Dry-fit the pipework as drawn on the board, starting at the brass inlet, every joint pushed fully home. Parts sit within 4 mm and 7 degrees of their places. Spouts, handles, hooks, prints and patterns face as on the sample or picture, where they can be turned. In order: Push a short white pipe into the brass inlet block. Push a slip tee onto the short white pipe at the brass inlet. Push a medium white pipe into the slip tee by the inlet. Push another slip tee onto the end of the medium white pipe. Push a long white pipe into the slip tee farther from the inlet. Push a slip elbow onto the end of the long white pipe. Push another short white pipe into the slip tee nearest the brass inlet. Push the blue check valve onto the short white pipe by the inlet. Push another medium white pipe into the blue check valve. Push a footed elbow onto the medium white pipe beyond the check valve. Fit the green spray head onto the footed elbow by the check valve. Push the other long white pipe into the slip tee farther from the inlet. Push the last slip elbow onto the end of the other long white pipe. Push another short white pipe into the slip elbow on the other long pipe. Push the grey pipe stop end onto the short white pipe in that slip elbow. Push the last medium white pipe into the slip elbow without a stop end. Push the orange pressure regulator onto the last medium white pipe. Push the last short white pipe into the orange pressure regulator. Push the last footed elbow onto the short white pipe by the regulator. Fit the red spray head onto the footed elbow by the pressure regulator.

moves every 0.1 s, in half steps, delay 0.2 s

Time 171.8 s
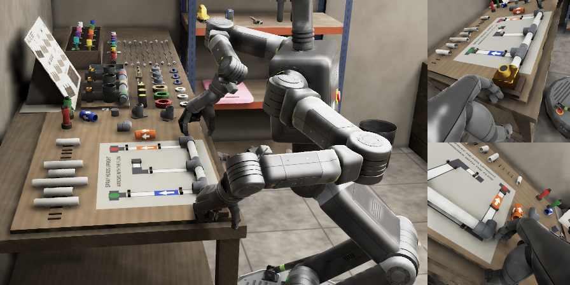C523 R493671674500600500401500485056t515511625i524582625m506583626r490540566l478539559e508610756 L509673543520594527580500441048t515485624i524421626m507422625r490460566l478461559e587631543

R499500504
hold
R499500502 L499498504
R501500498 L497498507
R501500492 L497500514
R504500482 L500500517
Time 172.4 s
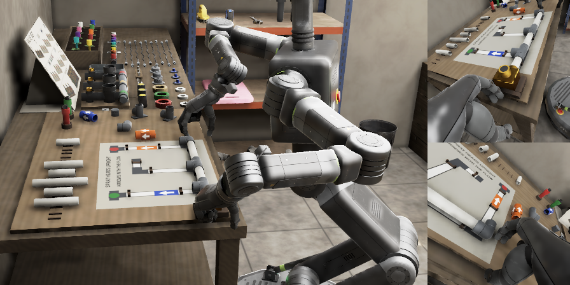C523 R492671674500600500401500485056t515511625i524582625m506583626r490540566l478539559e508610757 L509673543520594527580500441048t515485624i524421626m507422625r490460566l478461559e587631543

R505500476501500498500e488494468 L501500520500500500500
R506500479 L503500516
R504500482 L503500514i502494500
R506500485 Li503491500
R506500485 Li504490501
